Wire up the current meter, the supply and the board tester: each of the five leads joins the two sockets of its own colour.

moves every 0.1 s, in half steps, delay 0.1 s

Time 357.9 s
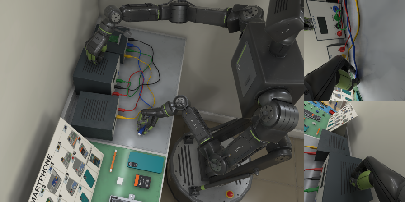C557 R465797491495600496435494425000t515537624i516556626m506543574r490541566l479539559e551758533 L516834426458562433584498446004t515467625i516441625m507456563r490457556l478459551e595807380

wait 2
Lt501491498i501508498
L497500499t499500500i500501500
R503536497 L501500504t500502500i500498500
L506500513t500504500i500496500
L510500520
L513500521
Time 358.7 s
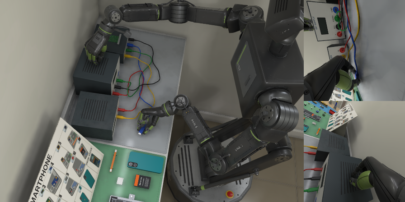C557 R465797491495600496435494425000t514537624i516556626m506543574r490541566l479539559e551758533 L517834428458562433584498446008t515470625i516437625m507456563r490457556l478459551e596807382

L512500519m500501503r500501502l501501502
Rt501499501 L510500518m500502504r500500503l501501504
hold
Lm500500502r500500502l500500502
L497502499m500499503r500502503l500500502
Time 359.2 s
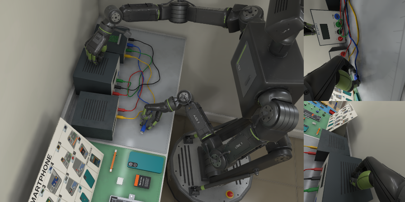C557 R465797491495600496435493425000t515538624i516556626m506543574r490541566l479539559e551758533 L520834433458561433584498446010t515471625i515435626m507458567r490457559l478460555e596808385

hold
R501538497 Lm500500502r500501501
Lm500500501r500500501l500501500
L498500501500494500500
L498502507499488498500
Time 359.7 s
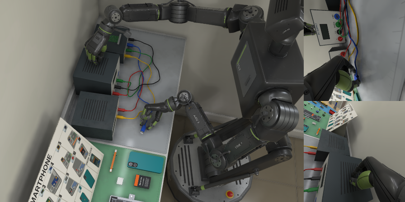C557 R465797491495600496435493425000t515538624i516556626m506543574r490541566l479539559e551758533 L520834433458561433584498446010t515471625i515435626m507457569r490459562l478460556e596808386

L498502513499484498500l501500500
L499500515500482500500m500500501l501500501
Rt501498501 L499500511500486500500m499500502r500501501l501500502
L499500504500492500500r500500502
Lm500500502r500500502l500500502
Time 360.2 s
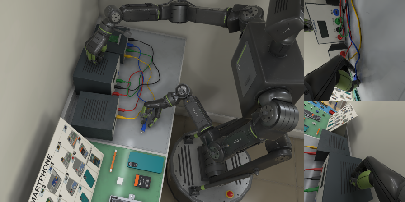C557 R465797491495600495435493425000t515538625i516556626m506543574r490541566l479539559e551758533 L521834436468561428591498458010t515471625i516435626m506457570r490459563l479461557e596807394

Lm500500502r500500502
Lm500500502l500500501
L496502499502496499500m500500502
Rt501498500 L494502500502490499500m500499502r500501501l501500501e485494513
L492502501500488500500t500494500i500506500
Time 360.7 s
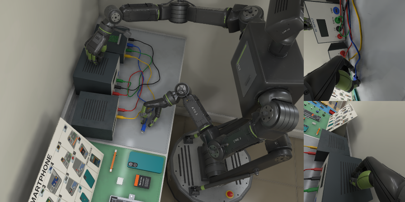C557 R465797491495600496435493425000t515538625i516556626m506543574r490541566l479539559e551758533 L521834436471562427592498462010t515471625i516435626m506457573r490459565l478461559e595807396

Lr500500501
Lt500494500i500506500
Lt500494500i501507500
Lt500494500i501506500
Rt500498501 Lt500494499i501507499
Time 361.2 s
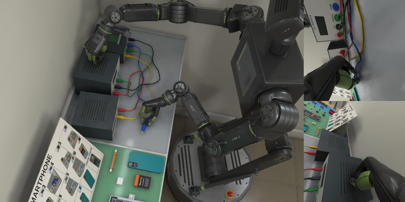C557 R465797491495600496435494425000t515537624i516556626m506543574r490541566l479539559e551758533 L521834436473562426593499465000t515463625i516443626m506456574r490460566l479461560e594806397

Lt500494500i501507499
Lt500494498i501508498r500500499
Lt501490497i502513496m500500497r500500497l500500497
Lt501492497i502510497
Lm500500497r500500497
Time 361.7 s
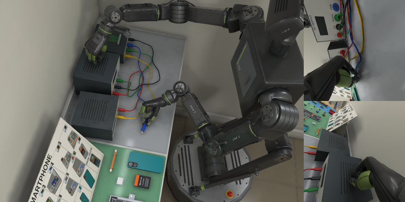C557 R465797491495600496435493425000t515537624i516556626m506543574r490541566l479539559e551758533 L521834436473562426593499464000t515462625i516445626m506456572r490460564l479461558e594806397

Lm500500497r500500497l500500498
Lt501490497i502511497m500500497l501500498
Lt501489497i502512496m500500497r500500497l501499498
Lt501488496i502513495m500500497r500500497l501499498
Rt501498502 Lt501487496i502514495m500500497l500499498
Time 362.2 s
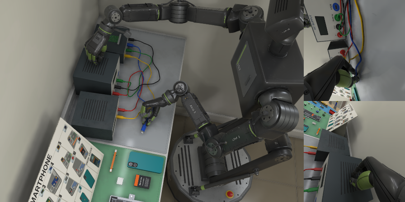C557 R465797491495600496435493425000t515537624i516556626m506543574r490541566l479539559e551758533 L521834436473561426593499464000t515461625i517445626m506456568r490460560l479460555e594806397

Lt501486495i502515494m500500497r500499497l500500498
Lt501486495i502516494m500500497l500500498
Lt501488496i502514495m500500497l500499498
Lt501491498i502511497m500499498r500499499
Lt501492498i502510497m500499500l500499500
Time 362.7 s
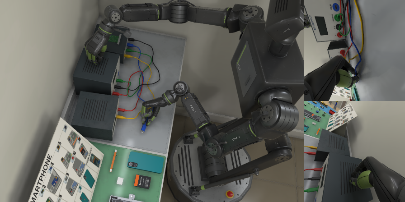C557 R465797491495600495435493425000t515538625i516556626m506543574r490541566l479539559e551758533 L521834436473562426593499464000t515461625i516445626m506456563r490459557l478459552e594806397

Lt501491497i502511497m500500501r500499501
Rt501498500 Lt501490497m500500502
L497496499e490496495
L497492499t501487496i501511496r499500500e483494493
Rt501497500 L496486499t501489497i501510497e481492493
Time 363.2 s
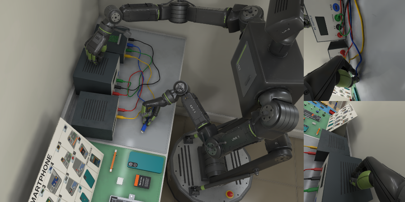C557 R465797491495600495435493425000t515538624i516556626m506543574r490541566l479539559e551758533 L521833436473561426593499464000t515463625i516446626m506455565r490458558l478458552e592806396

L496480499e482492497
L492476502e482492502
R503536497 L489474506e474488504
L485472511e464480505
Rt501498502 L483474514e462478506
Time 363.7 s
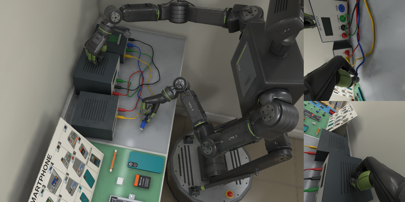C557 R465797491495600496435494425000t515537623i516556626m506543574r490541566l479539559e551758533 L519827438473561426593499464000t514462625i516446626m506455565r490458558l478458552e585803396

L488486508e475486506
Rt500498502 L494496502
hold
hold
R503538495
R503538489501498497500t501498501 B500499498
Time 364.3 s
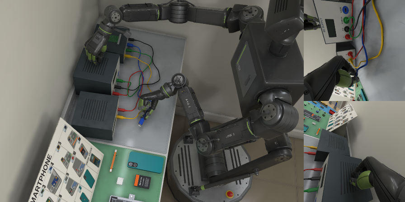C557 R465797491495600496435493425000t514537625i516556626m506543574r490541566l479539559e551758533 L518825439473562426593499465000t514462625i516446626m506455565r490458558l478458552e582801396

R501538477501496497500 B501497494
R499538463501496497500 B501494490
R497538453499494498500 B501492487
R498538444499492498500t502500500 B501491484
R499538435501492497500 B502490481
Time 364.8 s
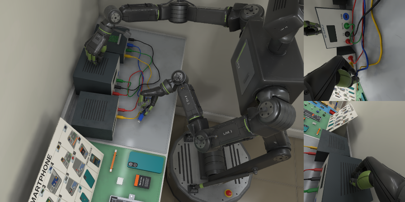C557 R465797491495600496435494424000t514537625i516556626m506543574r490541566l479539559e551758533 L517825447470562427592499461000t514462625i516446626m506455565r490458558l478458552e580801401

R497538427501492497500t502500500 B502489480
R495536425499492498500 B502488479
R496536426499492498500 B502489479
R497536430499492498500 B502489480
R496536436502492499500 B502490483
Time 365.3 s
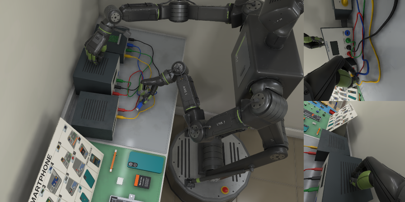C557 R465797491496600495435494425000t515538624i516556626m506543574r490541566l479539559e551756533 L516825462464562430589499454000t514462625i516446626m506455565r490458558l478458552e575801412

R499536444502492499500 B501492485
R499536456 B501494488
R500536469 B501496492
R500536482499498498500t501497501 B501498496
hold
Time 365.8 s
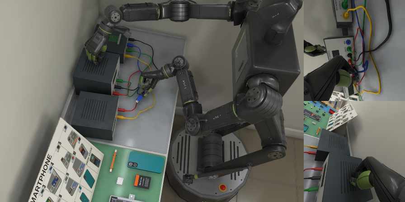C557 R465797492496600496435494425000t515538624i516556626m506543574r490541566l479539559e552755532 L516825470462561431587499450000t514462625i516446626m506455565r490458558l478458552e573801417

hold
R504536498502500499500
R504536498
Rt501498501
hold
hold
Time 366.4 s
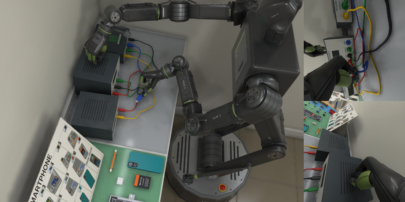C557 R465797491496600496435494424000t515537624i516556626m506543574r490541566l479539559e552755532 L516825470462562431587499450000t514462625i516446626m506455565r490458558l478458552e573801417

L499496503496506497500
L500492509491514496500e482490496
L501488515487522493500
L502486517485528492500
L502486521484530490500
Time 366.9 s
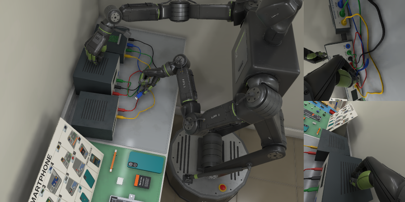C557 R465797491496600496435494424000t515537624i516556626m506543574r490541566l479539559e552755532 L517822473454557432578490438000t514462625i516446626m506455565r490458558l478458552e570799416

L500490522484530490500
L498494523484530490500e475482499
L498498523482530491500e473480500
L497500526482530491500e479482504
L497502526484530490500
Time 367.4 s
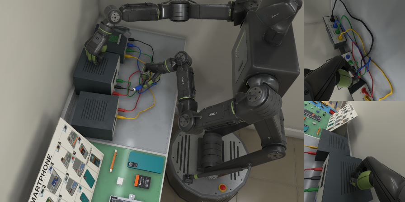C557 R465797491496600496435494424000t515537624i516556626m506543574r490541566l479539559e552755532 L516820480440550438556472422000t514462625i516446626m506455565r490458558l478458552e564795417

L497500526484530490500
L496500524484530490500t501488496i502511496
L496502524484532490500t502489497i502510497
L494506523484532490500t502488496i502511496
L490508521482530491500e473474505
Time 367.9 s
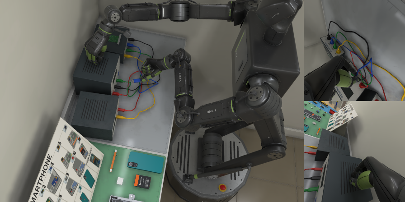C557 R465797491496600496435494424000t515538624i516556626m506543574r490541566l479539559e552755532 L515821488427547450529454416000t514462625i517446626m506455565r490458558l478458552e560791418

L488510520482530491500e466466504
L485512519484530490500t502487496i502513496m500500499r500499499e470468504
L481516516484530490500t502486496i502514495m500500498l500500499e472468503
L476518514484530490500t502485495i502516494e470464504
L471518513485528492500t502483494i502517493r500499499e476468505
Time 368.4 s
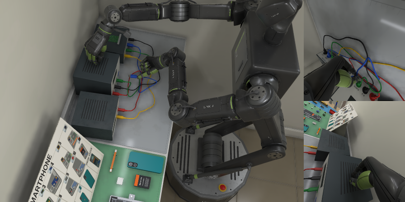C557 R465797491496600496435494424000t515537624i516556626m506543574r490541566l479539559e552755532 L511825494419545463501439421000t514461625i516446626m506455564r490457557l478458551e552782419

L469516509489522492500t503482493i503518493m500500499
L470514506492516493500
Rt500498501 L475508504r500500499
L483504502t503485495i503516494
L490502498500500500500t503489497i502512496
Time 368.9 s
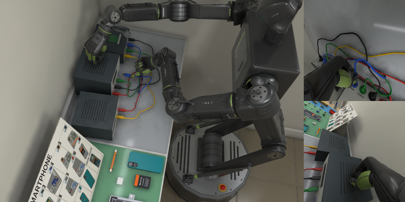C557 R465797491496600496435494424000t515537624i516556626m506543574r490541566l479539559e552755532 L504828496417547470490434426000t513461625i516446626m506455563r490457556l478458551e550778421

Lt503491498i502510497m500500501
Lr500501501l501500501
Lm500500502
Lt502490497
L499500498502500499500
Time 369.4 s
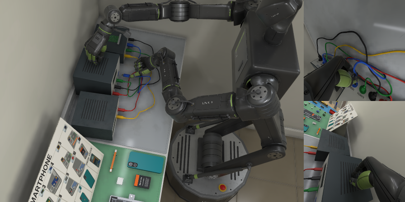C557 R465797491496600496435494424000t515537624i516556626m506543574r490541566l479539559e552755532 L504828496417546470490433426000t513462625i517446626m506455565r490458557l478459552e550778421

L496498497512498501500
L494498496522498500500
L493498495527496500500
L495498494529496499500
L496498496527496500500
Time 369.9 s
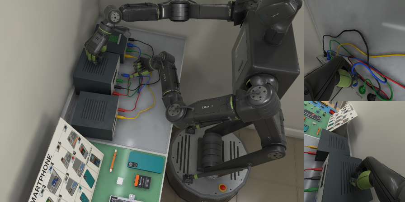C557 R465797491496600496435494424000t515537625i516556626m506543574r490541566l479539559e552755532 L503827496417551477491449415000t513462625i517446626m506455565r490458557l478459552e550781414

L494498496527496500500
L494498496527496500500
L493498495527496500500
L493498495527496500500
Rt501498500 L495498494527498500500
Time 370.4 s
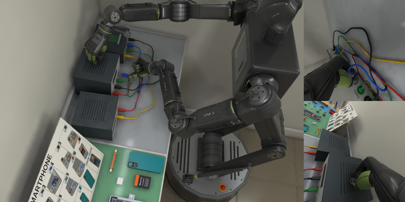C557 R465797491496600496435494424000t515537625i516556626m506543574r490541566l479539559e552755532 L502827496418556488495472404000t513462625i517446626m506455565r490458557l478459552e554786405

L496498496516498501500
hold
L498500501
Rt501499501
hold
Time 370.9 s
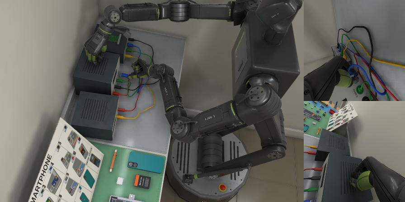C557 R465797491496600496435494424000t515537624i516556626m506543574r490541566l479539559e552755532 L502827495418556491496478402000t513462625i517446626m506455565r490458557l478459552e555787403

hold
Rt501499501 L496500500504500500500
L494502501506498499500
L494504501507496501500
L495502503
Rt501500501 L496502500503498501500
